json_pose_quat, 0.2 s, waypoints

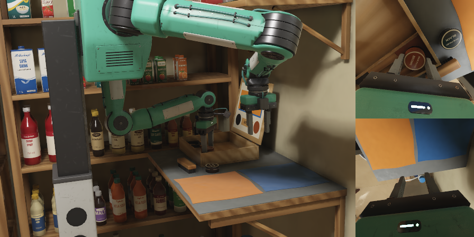R 497 -157 218, 1 1 -100, 100 0 1, 50. L 444 211 71, 2 0 -100, -70 -71 -1, 54. Base. Camera -136 -1426 560, 26 94 -20, 96 -28 -5
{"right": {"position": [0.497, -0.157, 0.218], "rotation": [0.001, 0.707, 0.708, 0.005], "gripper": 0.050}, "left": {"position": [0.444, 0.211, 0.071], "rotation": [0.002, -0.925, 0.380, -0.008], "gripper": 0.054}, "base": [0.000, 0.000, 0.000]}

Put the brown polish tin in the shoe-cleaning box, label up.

{"left": {"position": [0.443, 0.209, 0.066], "gripper": 0.049}}
